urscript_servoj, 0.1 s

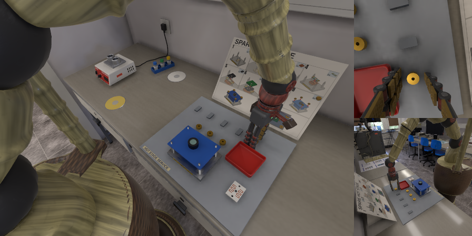R joints -46 36 32 77 0 34 -93, 472 450 33, 0 0 -100, 65 76 0, 48. Torso joints 256. Base. Camera 335 0 615, -25 64 -73, 96 25 -10
servoj([-0.7944, 0.6351, 0.5586, 1.3437, -0.0043, 0.5998, -1.6312])
rq_move(163)
set_torso([0.256])
set_base([0.000, 0.000, 0.0000])

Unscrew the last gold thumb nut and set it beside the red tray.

servoj([-0.7951, 0.6154, 0.5536, 1.3532, -0.0041, 0.6147, -1.6307])
